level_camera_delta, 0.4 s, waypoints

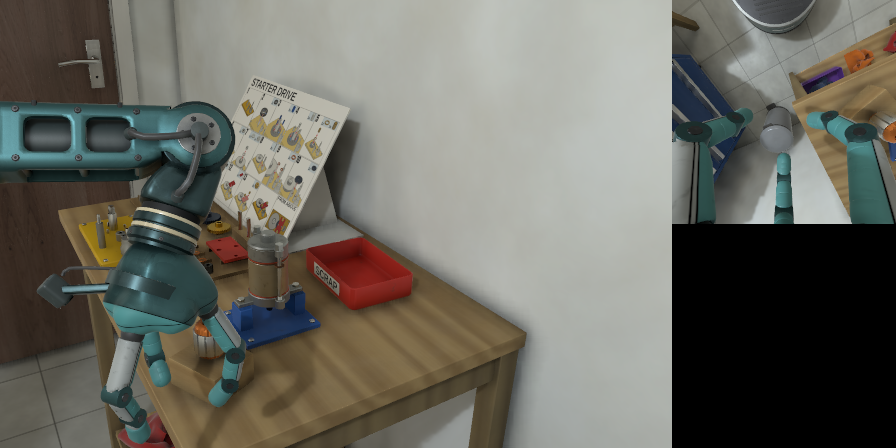R -148 381 470, 3 100 0, 42 -2 91, 69, tips 0 -50 153, 34 20 153, -34 20 153. Base. Camera 494, 1 39 92, 100 -2 0

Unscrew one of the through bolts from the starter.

R528443531499466498463t500520499i483489499m517489499
